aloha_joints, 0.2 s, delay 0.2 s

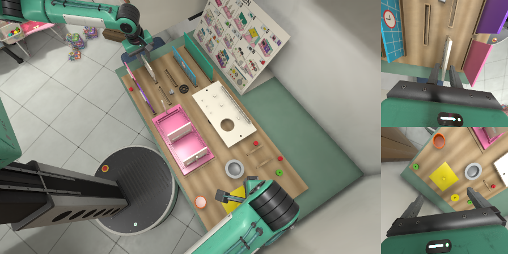R joints -5 28 5 106 29 -101 40, 426 -427 991, -1 0 -100, 59 81 0, 110. L joints 15 38 -45 96 38 -81 124, 464 266 911, 1 0 -100, -100 8 -1, 25. Torso joints 939. Base. Camera 320 -348 1620, 16 32 -93, 81 -58 -6
[0.264, 0.661, -0.777, 1.680, 0.656, -1.418, 2.165, 0.23, -0.091, 0.493, 0.079, 1.849, 0.506, -1.766, 0.698, 1.00, 0.939, 0.000, 0.000, 0.000]

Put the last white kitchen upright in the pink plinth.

[0.261, 0.652, -0.780, 1.660, 0.649, -1.404, 2.159, 0.04, -0.091, 0.493, 0.079, 1.849, 0.506, -1.765, 0.697, 1.00, 0.939, 0.000, 0.000, 0.000]
